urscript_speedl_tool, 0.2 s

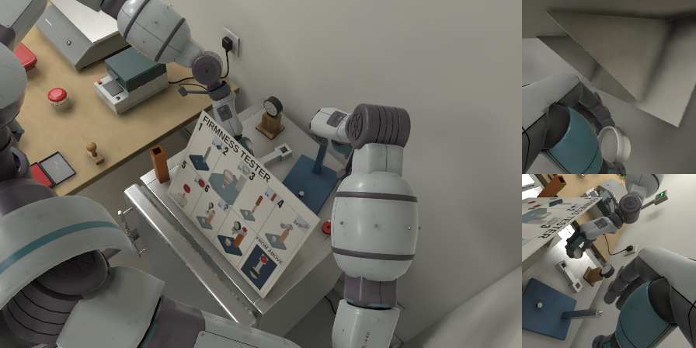R 229 807 609, 35 91 24, -68 7 73, 49, tips 22 24 153, 30 93 155, 6 95 154. L 11 1073 804, 39 92 11, -27 -1 96, 49, tips 22 -24 153, 30 -92 155, 6 -94 154. Base. Camera 1150, 6 84 54, 100 -7 0

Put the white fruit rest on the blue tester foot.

speedl(in_tool([0.120, 0.186, -0.061, 0.02, 0.07, 0.09]), a=5) # right
rq_move(140) # right
set_thumb([0.000, 0.000, 0.000]) # right
set_index([0.000, 0.000, 0.000]) # right
set_middle([0.000, 0.000, 0.000]) # right
speedl(in_tool([-0.129, -0.184, -0.014, 0.07, 0.02, 0.12]), a=5) # left
rq_move(181) # left
set_thumb([0.000, 0.000, 0.000]) # left
set_index([0.000, 0.000, 0.000]) # left
set_middle([0.000, 0.000, 0.000]) # left
set_base([0.000, 0.000, 0.00])
